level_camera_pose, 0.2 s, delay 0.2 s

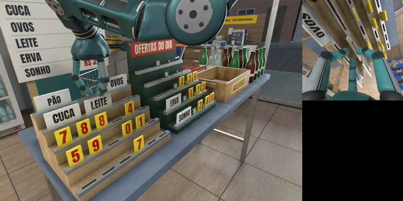R -165 163 494, -5 100 5, -22 4 -97, 21, tips 0 -19 153, 16 9 152, -16 9 153. Camera 354, -1 38 92, 100 3 0
R459541373495600505478504403021t500500500i500500500m500500500

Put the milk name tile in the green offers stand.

R459542373495600505478504403021
